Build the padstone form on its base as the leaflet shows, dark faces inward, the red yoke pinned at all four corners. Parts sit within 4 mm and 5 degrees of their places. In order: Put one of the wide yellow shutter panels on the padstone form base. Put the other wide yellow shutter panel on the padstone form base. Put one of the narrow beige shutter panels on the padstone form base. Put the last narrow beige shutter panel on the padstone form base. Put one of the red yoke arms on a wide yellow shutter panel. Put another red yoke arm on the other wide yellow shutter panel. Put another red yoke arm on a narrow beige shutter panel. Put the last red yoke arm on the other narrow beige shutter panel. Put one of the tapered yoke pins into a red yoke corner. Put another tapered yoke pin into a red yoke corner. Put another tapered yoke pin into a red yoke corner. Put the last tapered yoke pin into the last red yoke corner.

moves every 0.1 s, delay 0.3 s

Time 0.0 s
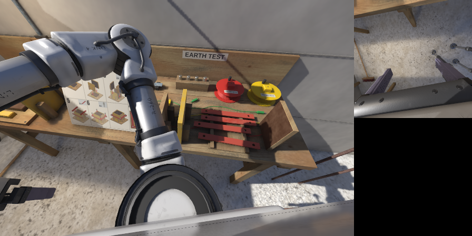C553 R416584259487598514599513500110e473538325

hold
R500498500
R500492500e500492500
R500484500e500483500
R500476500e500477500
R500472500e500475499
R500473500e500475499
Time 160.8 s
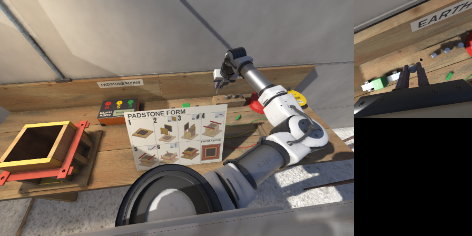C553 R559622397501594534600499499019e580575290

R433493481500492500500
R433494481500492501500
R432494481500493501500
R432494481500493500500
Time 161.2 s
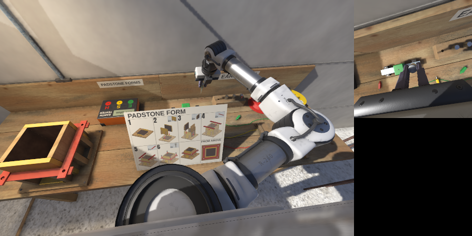C553 R533616389498594533599499511019e579569291

R433493481499492500500
R433493481499492500500
R433493481500492501500
R433494481500492501500
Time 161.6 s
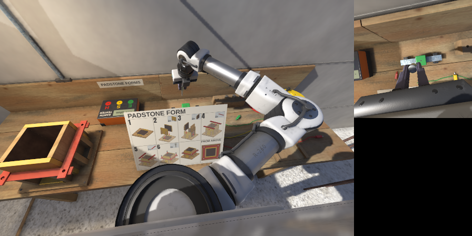C553 R505613381494594533598499521019e574566298

R433493480500492500500
R433493480500493500500e462494532
R432493480500493500500
R433494481500492501500
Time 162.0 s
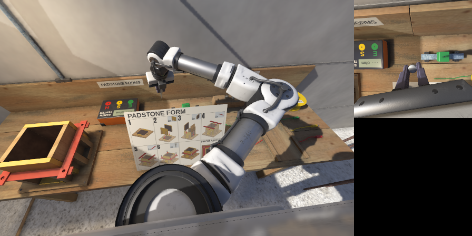C553 R477610373490594532595499532019e564562310

R433493481500492500500
R433494481500492500500
R433493481500492500500
R433493480500492501500
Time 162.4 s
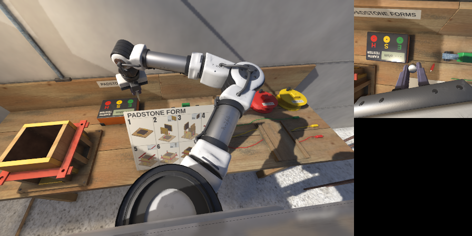C553 R449607365487594531591499542019e547558323

R433493480500493501500
R433493480500493501500
R433493480500492500500
R434494480500492500500
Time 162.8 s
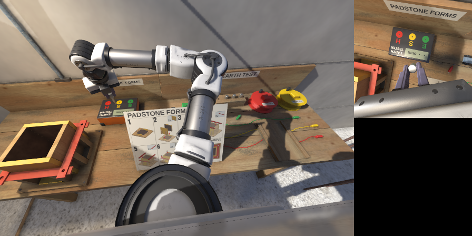C553 R418604356483594528585499553019e518554333

R434493480501492501500
R433493481501492501500e439503494
R433493481500492501500
R433494481500493501500
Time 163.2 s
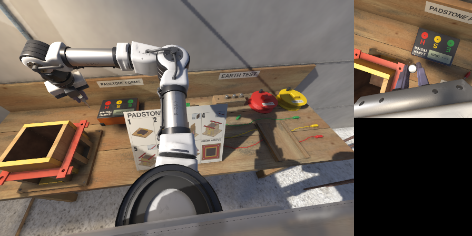C553 R394602349481595526579499561019e499552335

R434493481501493501500
R434495481501493500500
R435499481500492500500
R438508482500492501500
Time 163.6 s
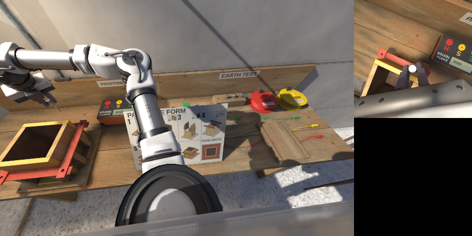C553 R366599341478594524573499569019e473553331

R445518485501492501500
R460527490501495501500
R476531495
R489527500
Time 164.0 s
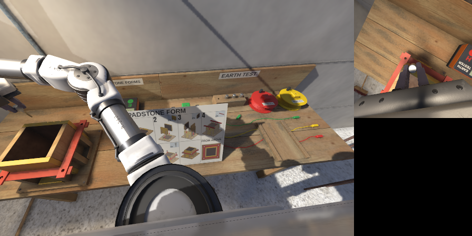C553 R340600332476595522564499576019e447555318

R496519501
R499509501
R501503501
R501500501
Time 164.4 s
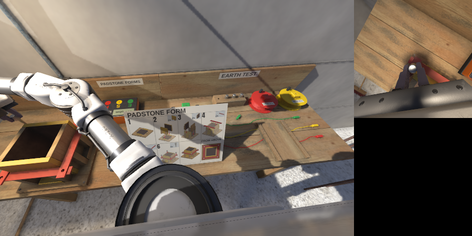C553 R331611330474594522562499578019e436562310

hold
R500501500
R501507500
R501515500
R501525501
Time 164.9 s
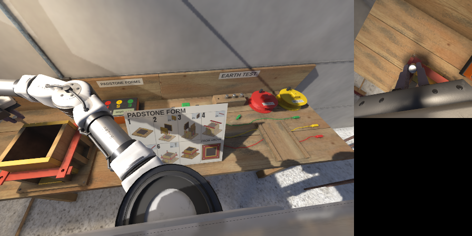C553 R331613330474594522562499578019e436563310

R500529500
R500527500
R500521500
R500516500
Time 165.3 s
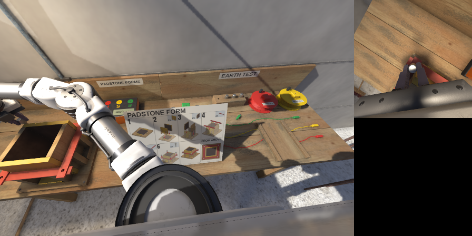C553 R331618330474594522562499579019e436566311

R500511500
R500506500
hold
hold
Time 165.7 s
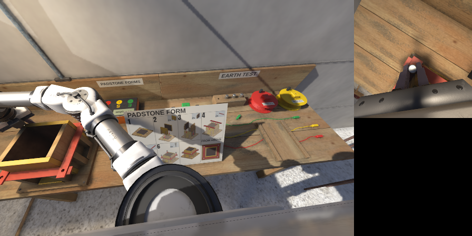C553 R331629330474594521562499579019e436571312

R500502500500500499517
hold
hold
R500501500
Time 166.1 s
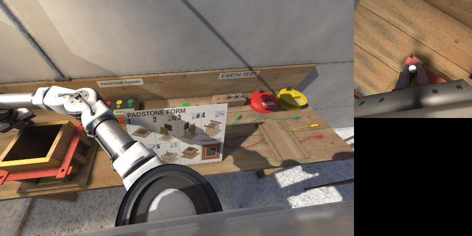C553 R331629330474594522562499579019e437571312

hold
hold
R500496500
R500489500
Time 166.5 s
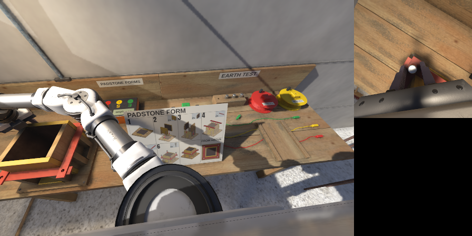C553 R331630330475594522562499579036e436572312

R501477500
R503466500
R510457502
R521451505499501500500
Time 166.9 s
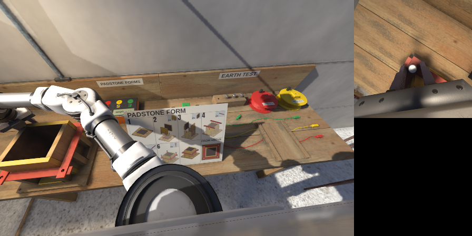C553 R331628330475594522562499579036e436571312

R536454510498505500500
R551466514496511500500
R561483517495515499500
R566496519495516499500
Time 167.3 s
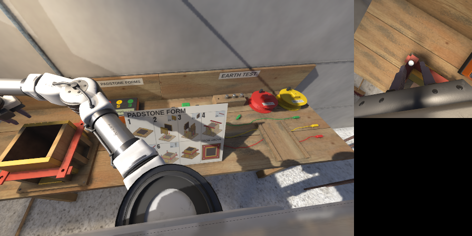C553 R335611331475594521562499578036e441562315

R568504519496515499500e559499528
R569507519496514499500
R568508519496514499500
R568509519496514499500
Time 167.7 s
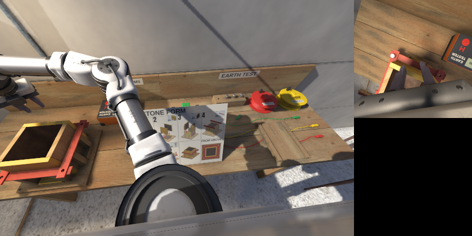C553 R362602339479596521577503563036e468555330

R568508519496514499500
R568508519496513499500
R568508519497514499500
R568508519497514499500
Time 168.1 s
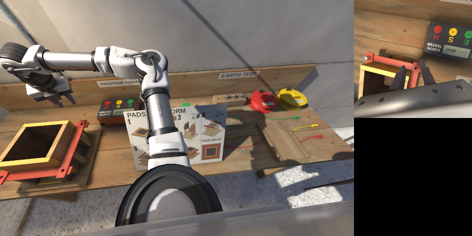C553 R386605345483596520587505549036e487555335

R568507519497514498500e557506493
R568507519497514498500
R567508519497514499500
R567508519498514499500
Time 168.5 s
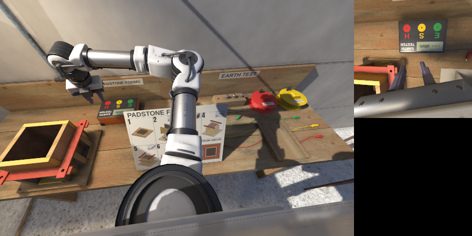C553 R414607353487597519595506531036e512556335

R567507519498513499500
R567507519498513498500
R568507519498514498500
R568507518499514499500
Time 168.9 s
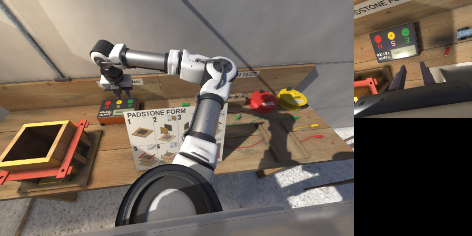C553 R442610361492598517599506511036e535558329

R567506518499514499500
R567506518499514499500e532508475
R567507519499514498500
R567507519499514498500
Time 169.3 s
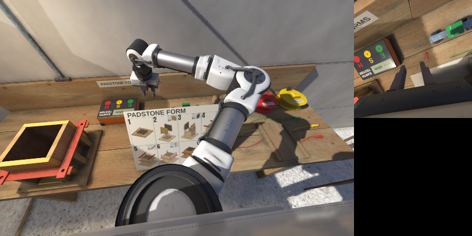C553 R470613369497599516600505492036e553560319

R567507519500514498500
R568506518500514499500
R568506518500513499500
R567506518500513498500
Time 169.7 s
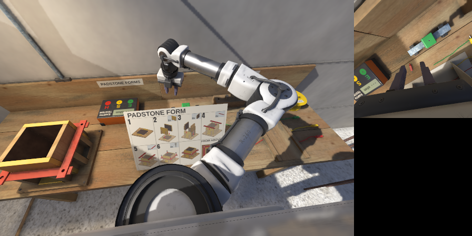C553 R498616377501599515596503472036e565563309

R567507519500514498500
R567507519501514498500
R567507518501513498500
R566507518501513498500
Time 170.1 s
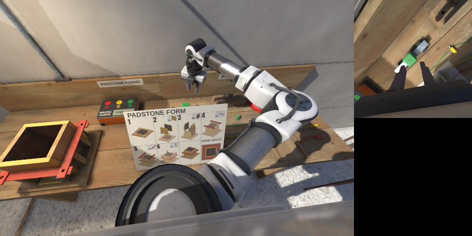C553 R529619385506599513588501452036e573564299

R565509518501512499500
R561512517501512499500
R553516515501511498500
R541520512501510498500
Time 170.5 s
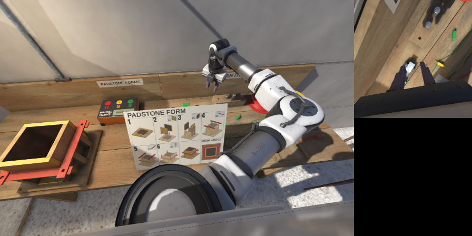C553 R553622392510599512578500438036e574565298

R527521508501507498500
R513518504501504499500
R504512503
R501506501
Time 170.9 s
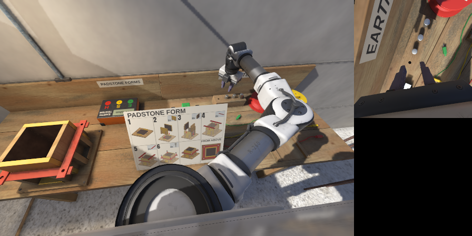C553 R576628398514598511567499426036e573569301

hold
hold
hold
R500505501
